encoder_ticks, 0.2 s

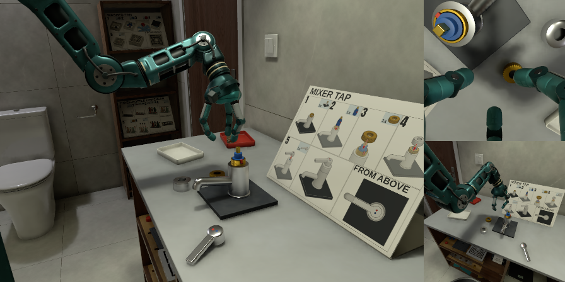R joints 25 23 86 -37 -90 -120, 464 -251 978, 0 -1 -100, 3 100 -1, 49, tips 0 -34 153, 28 16 153, -28 16 153. Torso joints 824. Camera -126 -830 1229, 65 70 -31, 72 -69 -4
2331,2310,3022,1632,1024,687,49,0,-34,153,28,16,153,-28,16,153,824

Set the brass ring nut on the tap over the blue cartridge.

2278,2286,2977,1643,1094,700,62,0,-40,153,34,19,153,-34,19,153,824
